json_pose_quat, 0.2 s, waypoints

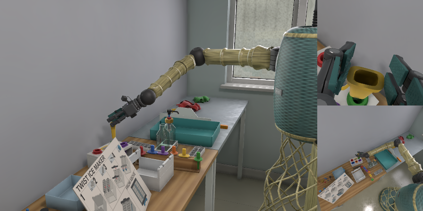R 964 -328 1020, 85 -5 -53, -6 -100 0, 54. Camera 908 1301 1545, -12 -96 -27, -99 12 -1
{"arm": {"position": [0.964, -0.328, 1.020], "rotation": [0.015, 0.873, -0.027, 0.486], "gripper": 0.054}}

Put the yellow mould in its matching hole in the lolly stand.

{"arm": {"position": [0.976, -0.314, 1.019], "rotation": [0.059, 0.868, -0.103, 0.482], "gripper": 0.050}}
